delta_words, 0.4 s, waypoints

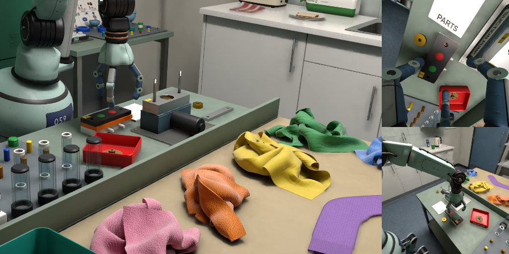R -172 474 1428, 1 100 -1, 81 -1 -58, 93, tips 0 -55 146, 47 27 147, -48 28 147. Base. Camera 570, 2 36 93, 100 -6 0

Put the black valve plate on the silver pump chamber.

R left 15 down 29 near 3 tipaway 0 open 1t500500500i500501500m500500500
